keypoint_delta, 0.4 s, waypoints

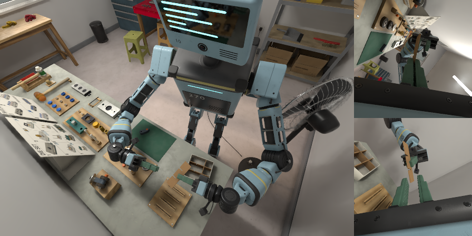R -143 689 238, 92 5 -39, -9 -93 -34, 20. L -31 699 203, -87 12 47, -25 -94 -23, 2. Base. Camera 902, -5 80 60, 100 7 0

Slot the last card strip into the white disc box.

R447469520462587503495590506 L508481541518596481525585469 B500500500
